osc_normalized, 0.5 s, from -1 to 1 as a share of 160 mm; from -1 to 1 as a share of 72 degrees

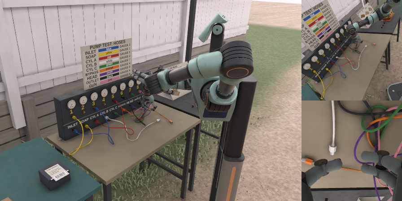R 372 -505 110, -8 -24 -97, 86 -51 6, 28, tips 0 -23 129, 12 22 131, -12 22 131. L 353 99 553, 4 -94 -34, -91 11 -40, 126, tips 0 102 126, 12 -103 129, -12 -103 129. Base. Camera 357 1238 981, 0 -91 -42, -100 -2 3

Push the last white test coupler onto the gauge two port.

[-0.327, -0.027, -0.298, -0.003, -0.008, -0.210, 0.56, 0.000, 0.000, 0.000, 0.000, 0.000, 0.000, 0.000, 0.000, 0.000, 0.000, 0.000, 0.000, 0.000, 0.000, 0.000, -1.00, 0.000, 0.000, 0.000, 0.000, 0.000, 0.000, 0.000, 0.000, 0.000, 0.000, 0.000, 0.000]
